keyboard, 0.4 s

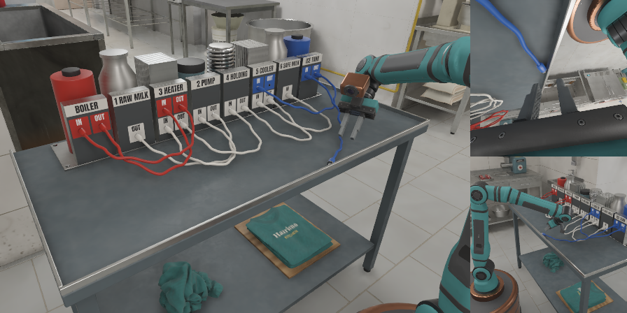R 357 483 964, -39 71 -58, 82 -2 -57, 27. Camera 568, 1 51 86, 100 -2 0

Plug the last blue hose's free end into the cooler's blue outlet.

> a12 f20 q3 j1 x7
